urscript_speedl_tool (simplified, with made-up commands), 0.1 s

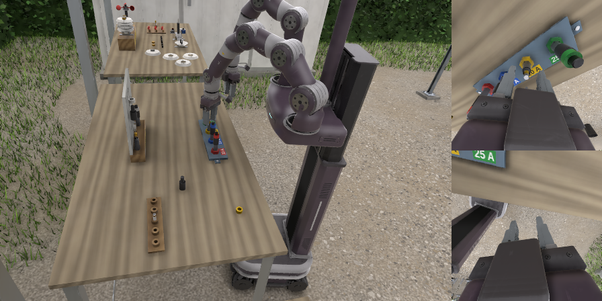R 72 694 1458, 1 100 -1, -56 1 83, 39. L -20 733 1237, 0 100 0, 56 0 83, 47. Base. Camera 815, 5 59 81, 100 -8 0

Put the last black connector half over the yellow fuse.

right: speedl(in_tool([0.000, 0.000, 0.000, 0.00, 0.00, 0.00]), a=5)
right: rq_move(148)
left: speedl(in_tool([-0.017, -0.045, -0.126, 0.02, -0.04, -0.51]), a=5)
left: rq_move(128)
set_base([0.000, 0.000, 0.00])
